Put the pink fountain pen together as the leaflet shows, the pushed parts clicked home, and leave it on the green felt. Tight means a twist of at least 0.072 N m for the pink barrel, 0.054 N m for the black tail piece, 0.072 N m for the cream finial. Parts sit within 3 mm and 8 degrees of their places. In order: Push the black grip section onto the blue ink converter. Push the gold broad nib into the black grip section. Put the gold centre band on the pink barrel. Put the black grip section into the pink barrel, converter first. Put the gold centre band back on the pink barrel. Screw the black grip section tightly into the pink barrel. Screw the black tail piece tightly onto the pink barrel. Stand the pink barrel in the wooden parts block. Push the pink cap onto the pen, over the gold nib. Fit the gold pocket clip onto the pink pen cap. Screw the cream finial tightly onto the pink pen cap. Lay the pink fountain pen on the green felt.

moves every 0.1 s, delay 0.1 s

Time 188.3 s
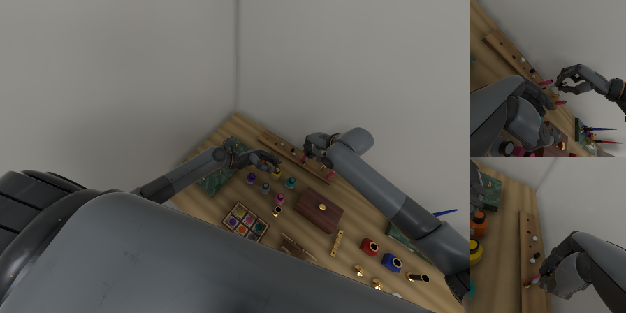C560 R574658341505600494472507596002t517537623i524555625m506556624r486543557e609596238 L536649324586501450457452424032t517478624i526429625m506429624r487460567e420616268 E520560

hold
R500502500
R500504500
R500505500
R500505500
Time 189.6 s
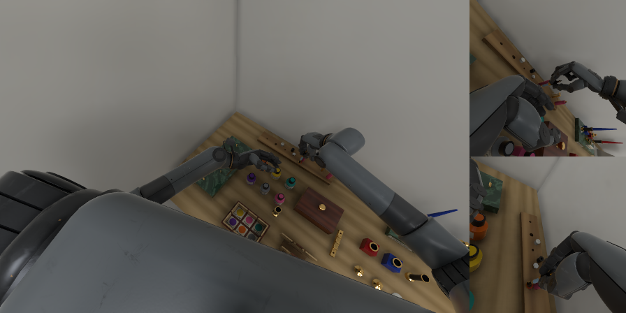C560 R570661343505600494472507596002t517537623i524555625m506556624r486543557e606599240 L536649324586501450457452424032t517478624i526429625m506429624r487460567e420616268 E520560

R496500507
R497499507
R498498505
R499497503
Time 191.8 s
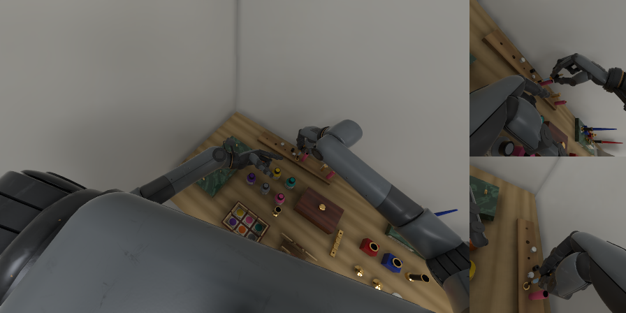C560 R568657347505600494472507596002t517537623i524555625m506556624r486543557e605598244 L536649324586501450457452424069t517512622i529398625m506457578r487460567e420616268 E520560

R500490499 L507498505506502506500t500492502i500506500
R501481499 L513498510512505512500t500489502i499509500
R506473495 L519497515518507517500t500487501i499509499
R514470488500499500500 L522497517521508519500i500508494
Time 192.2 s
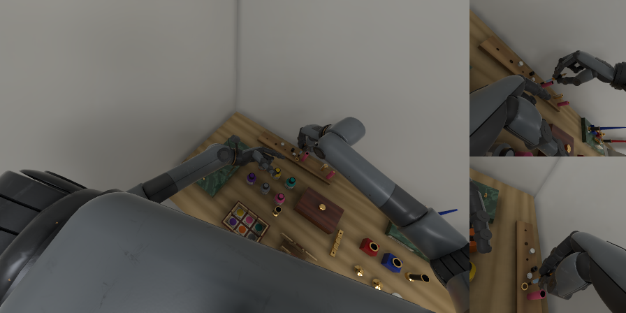C560 R569653347505600494472507596002t517537623i524555625m506556624r486543557e606597244 L539649326584514447458455421060t517507623i528405626m506456575r487460567e421616273 E520560

R526480478501497501500 L523496517522508520500i500510488
R535492470502496502500 L524497516522508521500t500497496i500511485
R538498467502496502500 L524497515522508521500t500493491i499510489
R539499468501496502500e519474463 L524497515522508520500t500488484i499511494
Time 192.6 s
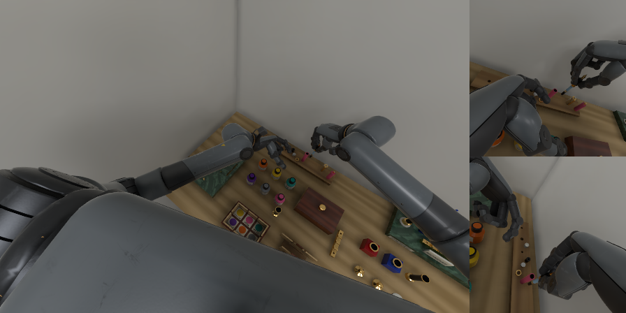C560 R579644338504600496469505595002t517537623i524555625m506556624r486543557e614591233 L549649334567554449459469414043t517497623i527419615m506456575r487460567e430615286 E520560

R539499468501496502500 L524498516523508521500t500489486i499510498
R537499469502496501500 L524499516523508521500t500490491i500506499
R531500473501497501500 L524499515522508520500t500490497i500505500
R524499479501497501500 L524499514522508520500t500495499
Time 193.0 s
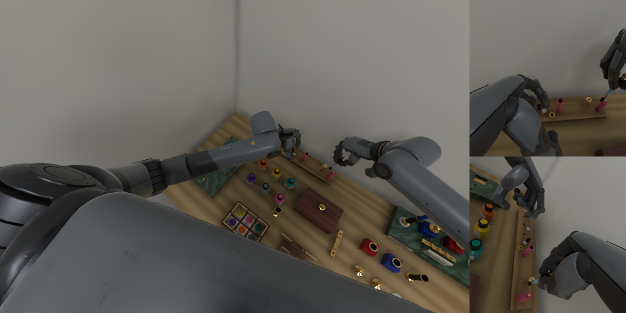C560 R595644324502600499463502593002t517537623i524555625m506556624r486543557e621579217 L558649341539586466455485412024t517484608i526431609m506456575r487460567e445611298 E520560

R514499489 L522502512522508520500t500497500
L519507510521508519500t500498500
L514513508514505513500t500497500
L509519506507502506500t500496500
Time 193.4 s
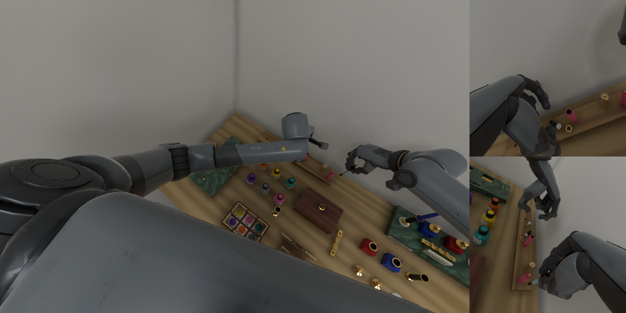C560 R602644318501600500460500592002t517537623i524555625m506556624r486543557e623573212 L567651348508600494447499415016t518478608i526433609m506456575r487460567e461605306 E520560

L504523503503501502500t500499499i500502499m500500499
L501523501501501501500t500499500i500501500m500500499
L500520500i500502500
L500516500501500500500t500497499i500503499m500500498r500500498
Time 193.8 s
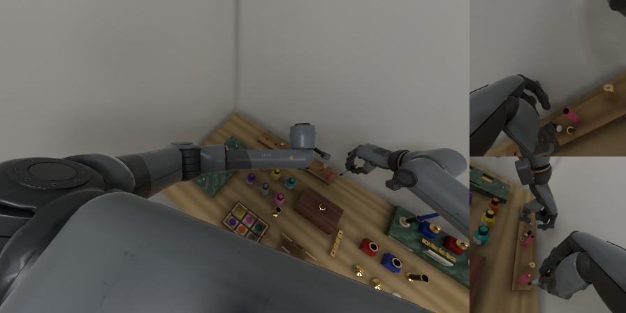C560 R602644319501600500460500592002t517537623i524555625m506556624r486543557e623574212 L569660350501600501444501417013t518475607i526435609m506456574r487460567e467605305 E520560

L500509499t500499500i500499500m500500501r500499500
Lm500500501
R500500499 L500500500r500500501
hold
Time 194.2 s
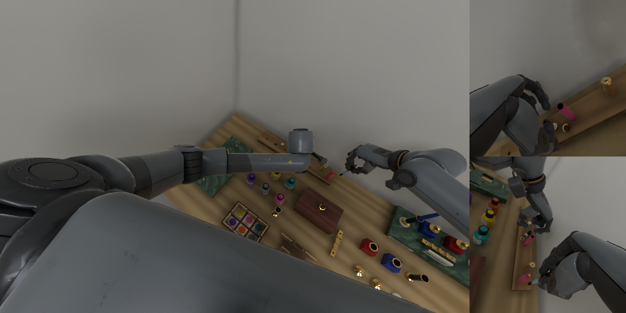C560 R602644319501600500460500592002t517537623i524555625m506556624r486543557e623574212 L569665350501600502444502417011t518473607i526435608m506456574r487459566e468605304 E520560

R500500500
hold
L499501500
L499507500
L499515499500500501500e502500500
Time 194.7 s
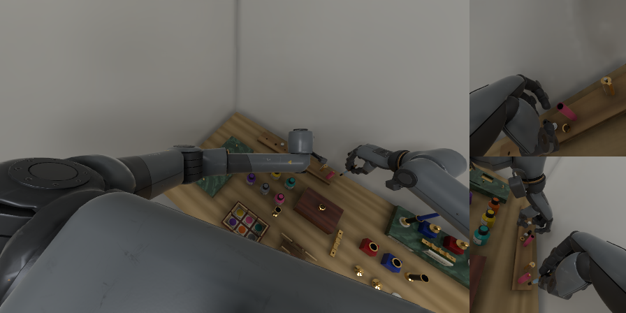C560 R602644318501600500460500592002t517537623i524555625m506556624r486543557e623574212 L569665350501600502444502417012t518473607i526434609m506456575r487460567e468605304 E520560

L500520499
L500523501
L499525501
L499523500
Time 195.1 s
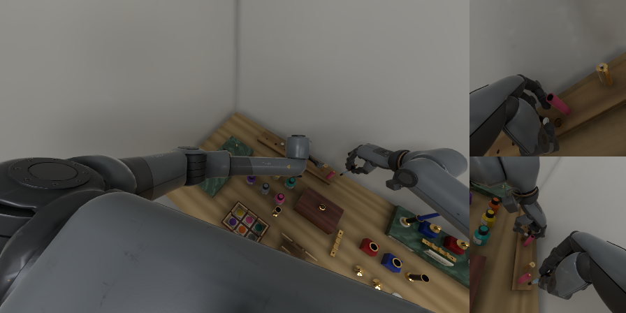C560 R602644318501600500460500592002t517537623i524555625m506556624r486543557e623573212 L569674350500600502444501417012t518473607i526434609m506456575r487460567e470605302 E520560

L500516500
L501508500
L500503500
hold
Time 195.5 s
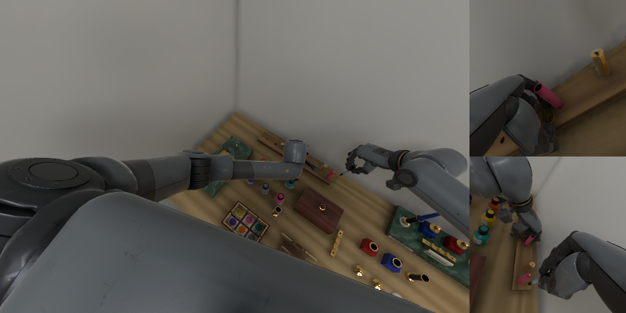C560 R602644318501600500460500592002t517537623i524555625m506556624r486543557e623573212 L569680350500600502444501417012t518473607i526434609m506456575r487460567e473606300 E520560

hold
Lt500495500i500505500
hold
hold
L500501500i500505500
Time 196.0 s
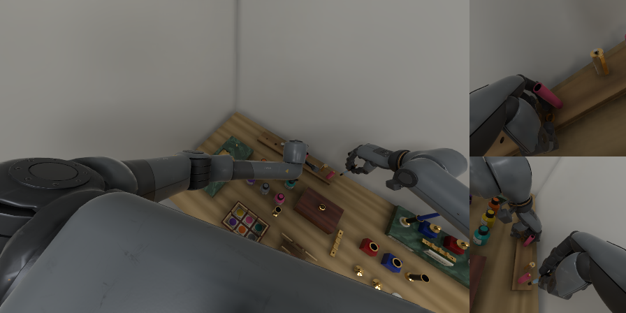C560 R602644318501600500460500592002t517537623i524555625m506556624r486543557e623573212 L569680350500600502444501417007t518470607i525437609m506456575r487460567e473606300 E520560

Li500505500
hold
Lt500502500i500500499
Lt500500499i500501499m500500498r500500498
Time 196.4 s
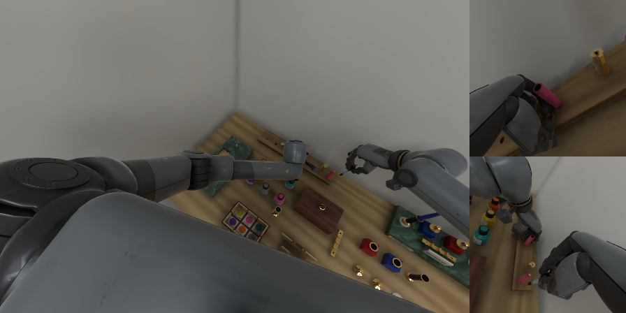C560 R602644318501600500460500592002t517537623i524555625m506556624r486543557e623573212 L569680350500600502444502417003t518469607i525442609m506456575r487460567e473606300 E520560

Lt500499499m500500497r500500497
Lt500498499i500503499
Lm500500497r500500497
Lt500498500m500500497r500500497
